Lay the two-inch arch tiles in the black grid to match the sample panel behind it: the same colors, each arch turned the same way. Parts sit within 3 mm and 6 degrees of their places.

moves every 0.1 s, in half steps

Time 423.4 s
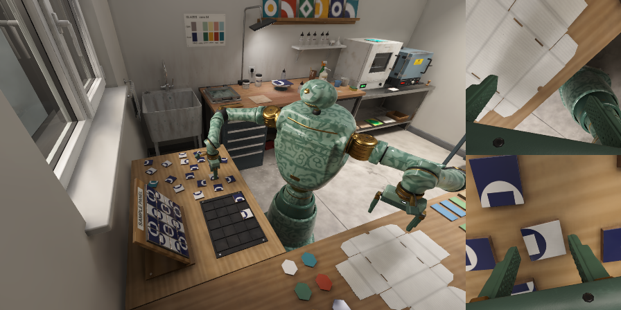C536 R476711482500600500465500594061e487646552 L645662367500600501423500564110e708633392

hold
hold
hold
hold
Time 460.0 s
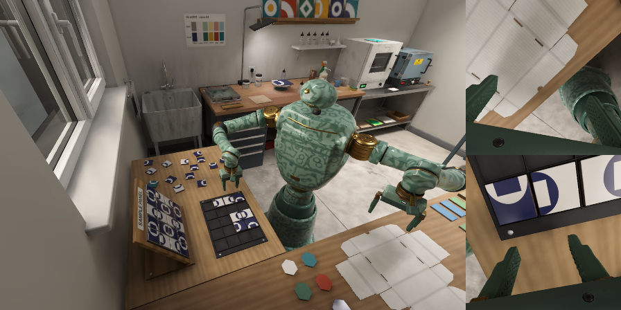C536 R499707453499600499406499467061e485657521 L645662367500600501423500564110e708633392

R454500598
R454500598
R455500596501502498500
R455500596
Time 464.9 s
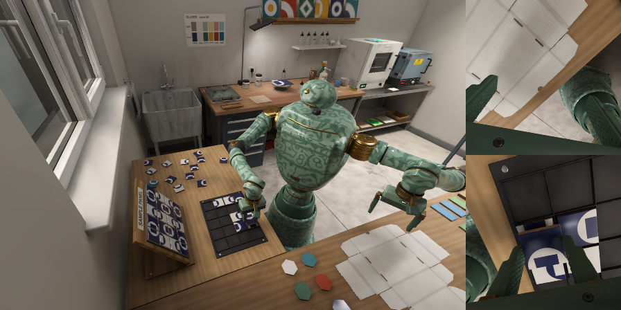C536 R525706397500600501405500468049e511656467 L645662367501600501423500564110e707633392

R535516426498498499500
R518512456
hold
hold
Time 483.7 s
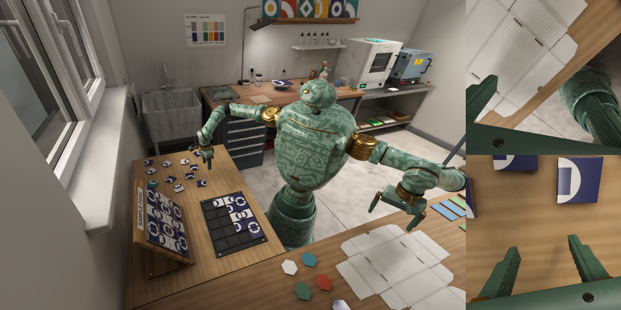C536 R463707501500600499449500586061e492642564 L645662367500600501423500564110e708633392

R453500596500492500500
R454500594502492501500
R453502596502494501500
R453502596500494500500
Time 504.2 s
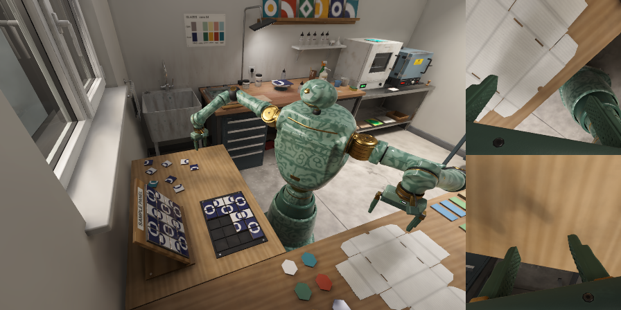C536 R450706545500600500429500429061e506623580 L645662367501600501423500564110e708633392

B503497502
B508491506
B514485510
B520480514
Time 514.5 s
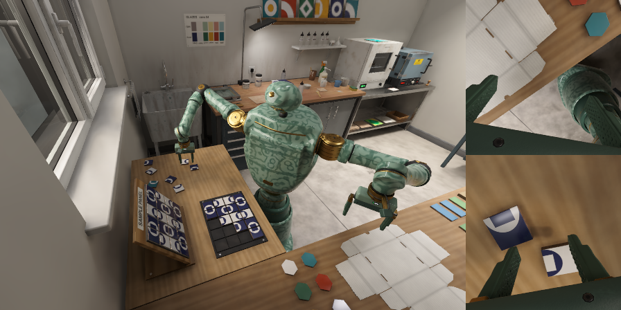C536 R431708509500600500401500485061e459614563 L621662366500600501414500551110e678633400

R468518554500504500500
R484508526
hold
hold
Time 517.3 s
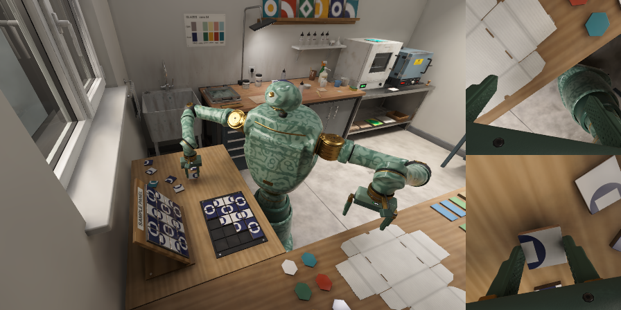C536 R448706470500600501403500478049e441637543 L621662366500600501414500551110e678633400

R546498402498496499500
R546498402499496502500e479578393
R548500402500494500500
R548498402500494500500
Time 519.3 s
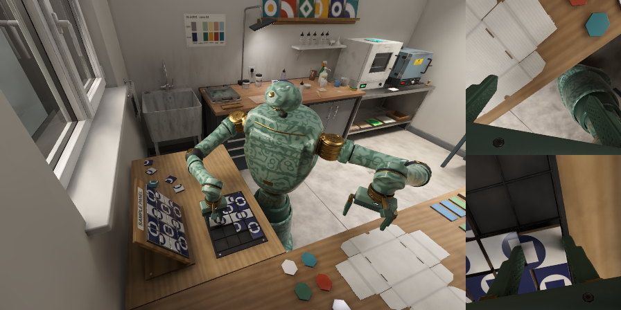C536 R482709398500600500406500467049e454665464 L621662366500600501414500551110e678633400

R498518499
R498516499
R500508500500500500512
hold
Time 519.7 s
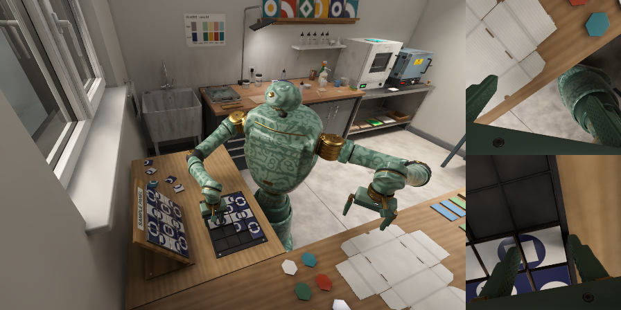C536 R482712398500600500406500467061e455667464 L621662366500600501414500551110e678633400

hold
hold
R496498505
R481482523500506500500
R461466543500514500500
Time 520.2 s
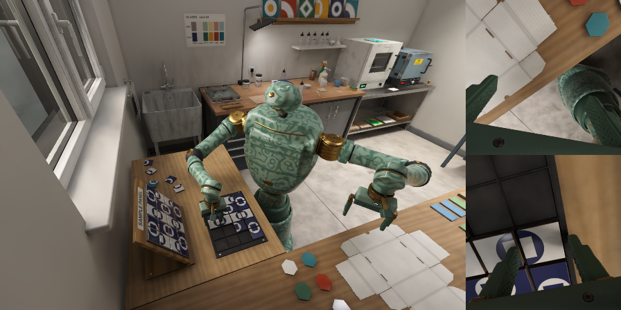C536 R480710400500600500405500469061e453666466 L621662366500600501414500551110e678633400

R443472564500520500500
R432490576500524500500
R428500582501524498500e456496593
R425502584501524498500e463494597
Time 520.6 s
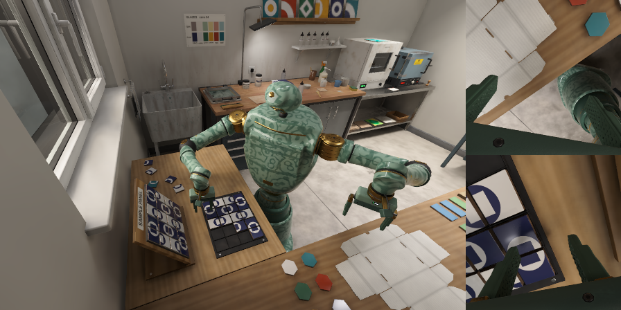C536 R467707415500600499401500484061e443662483 L621662366500600501414500551110e678633400

R425500586502524501500e469488597
R425500586502524501500
R425500584500524500500
R425500584500524500500
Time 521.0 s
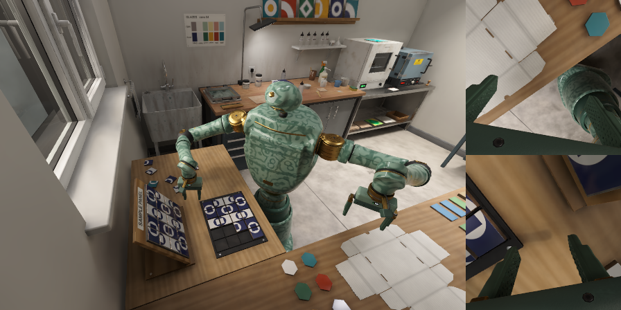C536 R450707434500600499400500503061e437659505 L621662366500600501414500551110e678633400

R425500584502524501500
R425500584502526501500
R425502584500526500500
R425502584500524500500
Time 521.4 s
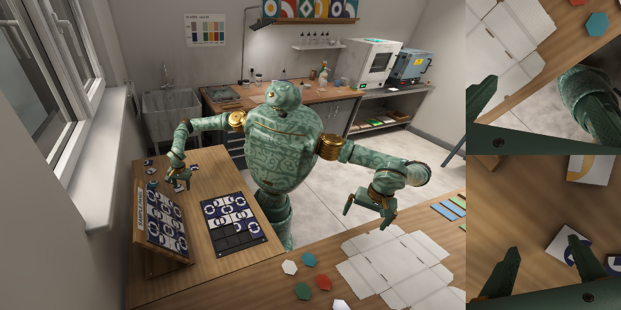C536 R434707452500600500402500522061e436651524 L621662366500600501414500551110e678633400

R425500584500524500500
R428502582500524500500
R434510576502524501500
R444518563502522501500
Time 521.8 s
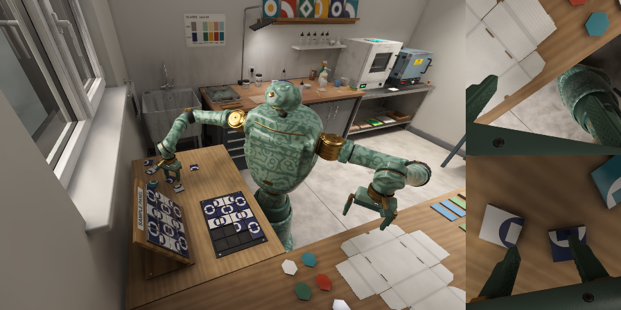C536 R418709469500600500408500539061e439642538 L621662366500600501414500551110e678633400

R468514537500514500500
R490506511
hold
hold
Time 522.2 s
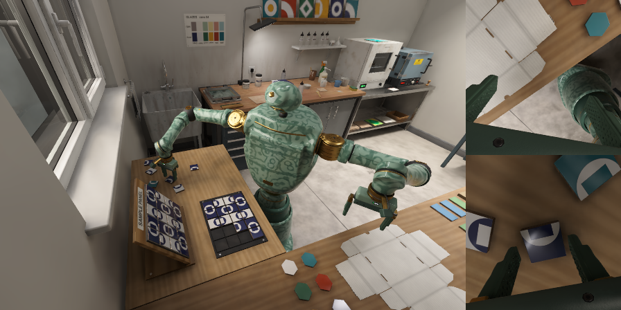C536 R414711474500600500410500544061e440640540 L621662366500600501414500551110e678633400

R500510500500496500500
R500520500500494500500
R500516500
R500506500
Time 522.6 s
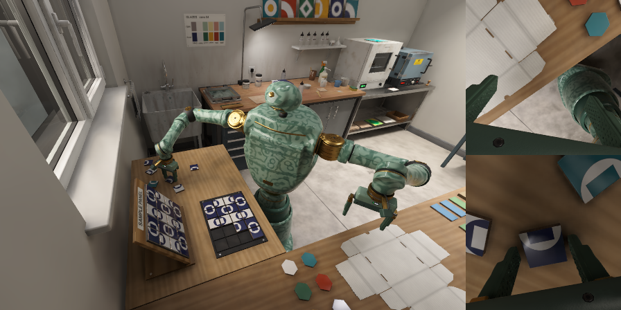C536 R414714474500600500409500542061e439641539 L621662366500600501414500551110e678633400

hold
hold
R500500500500500500460
R500500500500500500460
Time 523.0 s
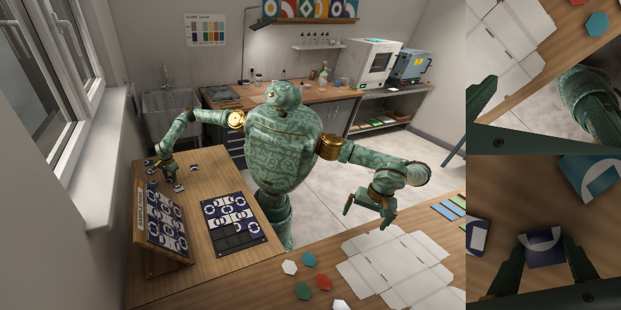C536 R414714474500600500409500542049e439641539 L621662366500600501414500551110e678633400

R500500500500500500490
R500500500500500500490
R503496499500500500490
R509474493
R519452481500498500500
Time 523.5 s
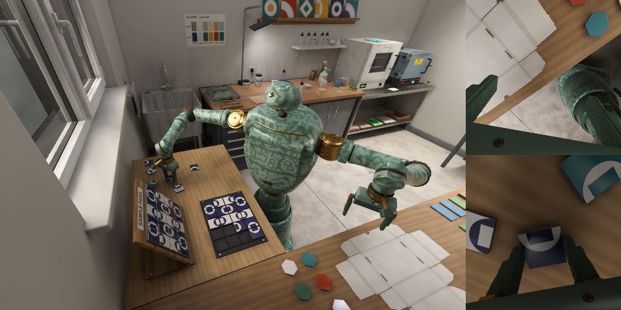C536 R415710473500600500409500542049e439641539 L621662366500600501414500551110e678633400

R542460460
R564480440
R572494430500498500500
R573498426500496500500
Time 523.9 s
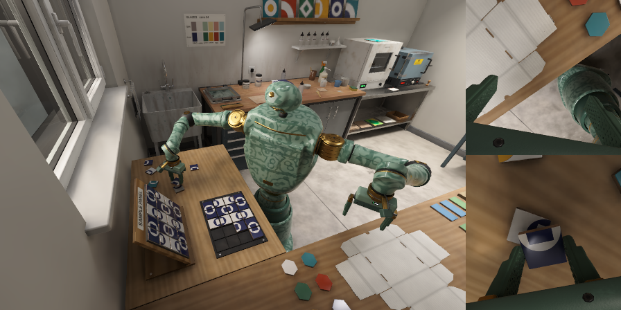C536 R428706459499600500409499540050e438646533 L621662366500600501414500551110e678633400

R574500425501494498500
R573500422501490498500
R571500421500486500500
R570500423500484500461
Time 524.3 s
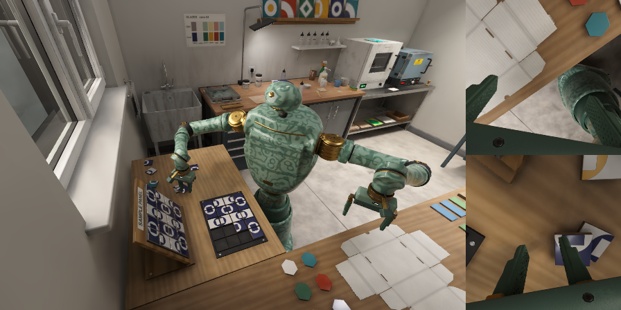C536 R444706442500600501406500533039e436655516 L621662366500600501414500551110e678633400

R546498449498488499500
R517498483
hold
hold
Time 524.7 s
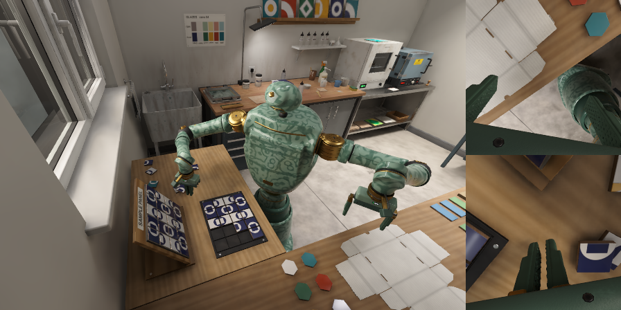C536 R448706438500600500404500529000e436658509 L621662366500600501414500551110e678633400

hold
R496500505500502500540
R476502532500512500540
R454504558500524500540
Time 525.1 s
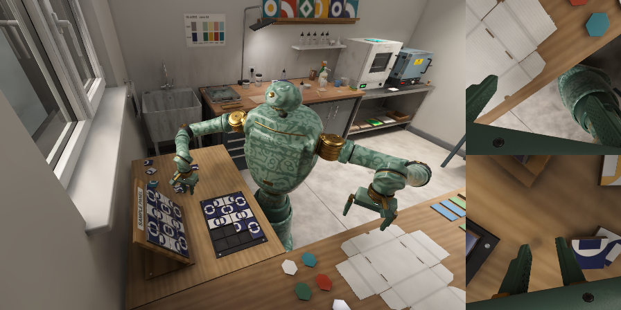C536 R445707442500600500406500535040e436657512 L621662366500600501414500551110e678633400

R443502571499528502530
R446500568499526502500
R467498544500516500500
R488498515500506500500
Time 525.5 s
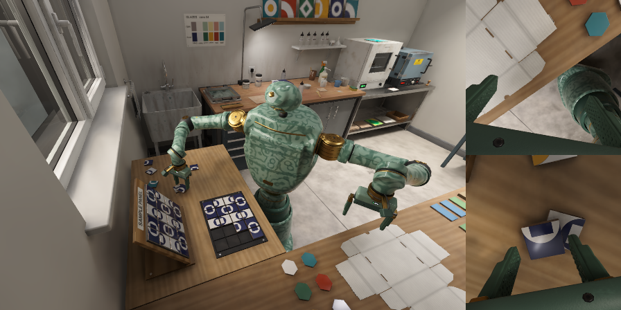C536 R435707454500600499413500549061e437650526 L621662366500600501414500551110e678633400

hold
hold
R501516498
R501530498502500501500
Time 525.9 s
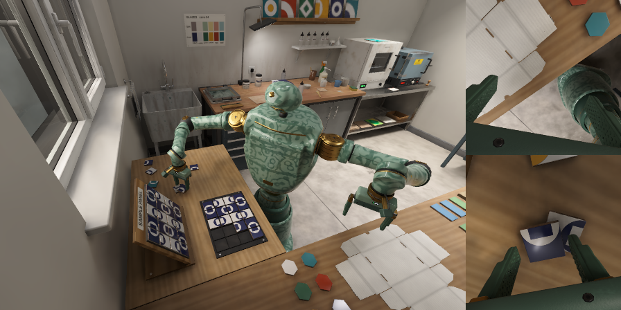C536 R435709453499600500413500549061e437651526 L621662366500600501414500551110e678633400

R500524500
R500510500
hold
hold
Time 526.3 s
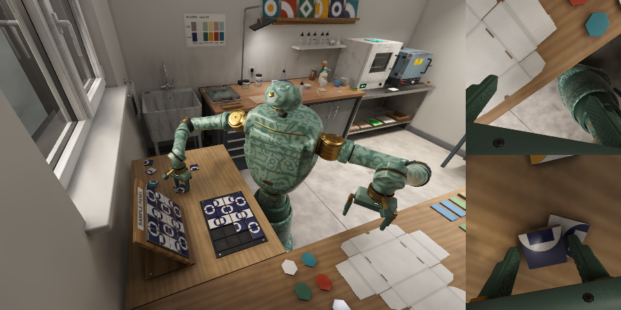C536 R435712453499600500413499549061e437652525 L621662366500600501414500551110e678633400

R500500500500500500460
R500500500500500500460
R500500500500500500460
R500500500500500500490
R502494501500498500490
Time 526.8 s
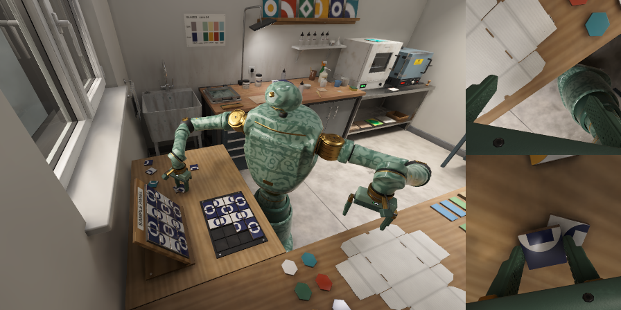C536 R435712453499600501413499549049e437652525 L621662366500600501414500551110e678633400

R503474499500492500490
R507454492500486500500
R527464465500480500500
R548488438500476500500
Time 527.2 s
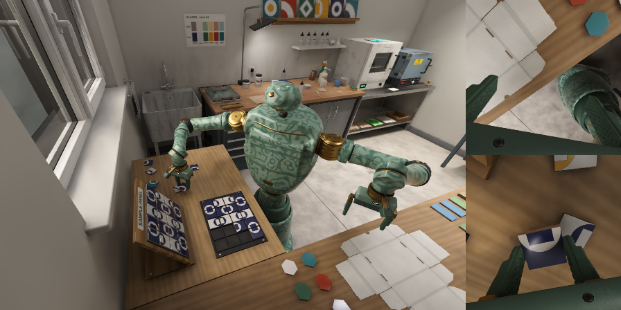C536 R439705448499600500408499538049e436652522 L621662366500600501414500551110e678633400

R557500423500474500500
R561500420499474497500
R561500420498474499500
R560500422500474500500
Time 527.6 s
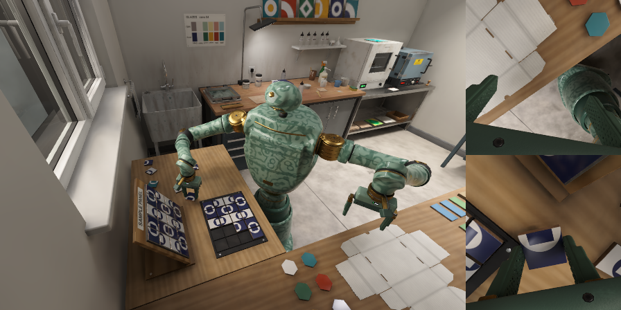C536 R452705431500600500402500519050e437659503 L621662366500600501414500551110e678633400

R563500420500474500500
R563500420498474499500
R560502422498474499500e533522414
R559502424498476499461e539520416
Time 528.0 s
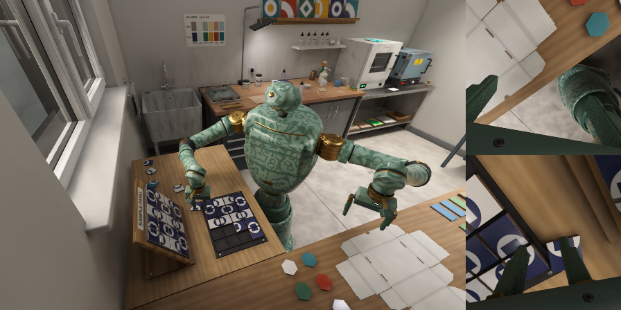C536 R466706413500600501400500500039e442662483 L621662366500600501414500551110e678633400

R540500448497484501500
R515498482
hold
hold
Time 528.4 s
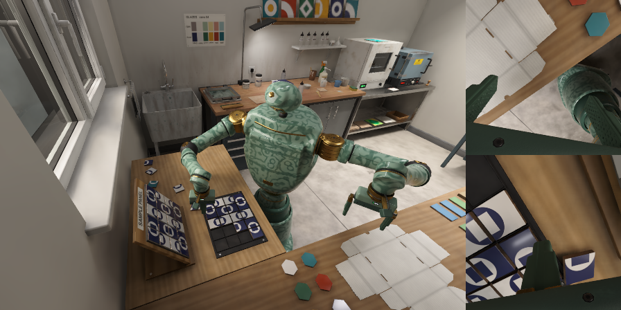C536 R469706409499600500400499495000e446663476 L621662366500600501414500551110e678633400

hold
R496500505501502498540
R477506534500506487540
R454510564501512475540
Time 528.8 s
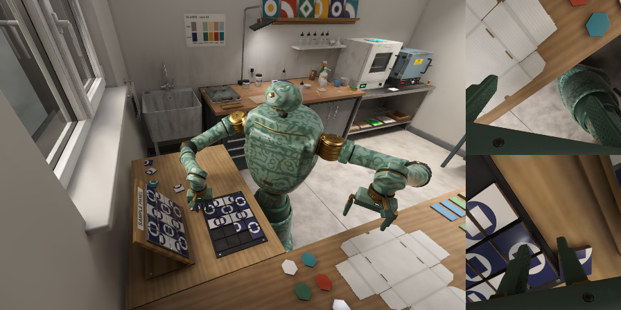C536 R466707413506600500400506498043e444664480 L621662366500600501414500551110e678633400

R442510579500516470527
R446508574499514472500
R469504546500508483500
R490500516
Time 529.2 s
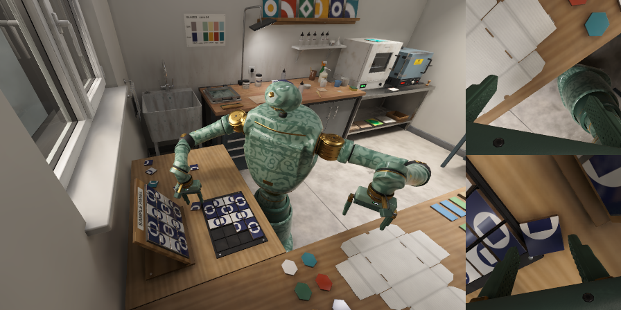C536 R457708426522598498403522506061e439664498 L621662366500600501414500551110e678633400

hold
R500500500500500500500
hold
hold
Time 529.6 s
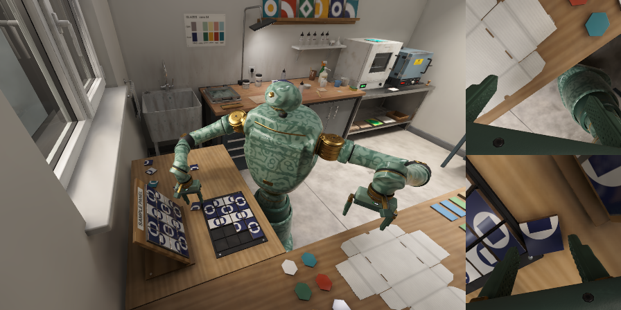C536 R457708426522597498403522506061e439664498 L621662366500600501414500551110e678633400

R504514501
R506526500502502501500
R504522499
R502510501
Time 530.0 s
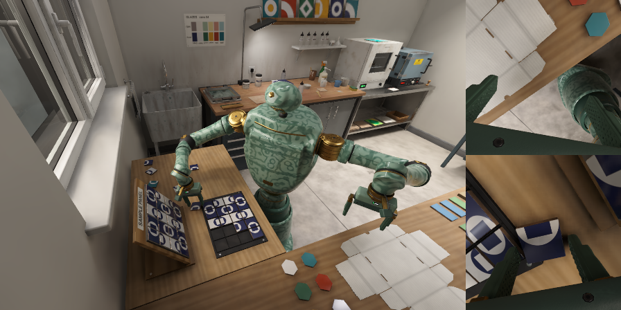C536 R457712426522598499403522507061e440666498 L621662366500600501414500551110e678633400

hold
hold
R500500500500500500460
R500500500500500500460
R502500501500500500460
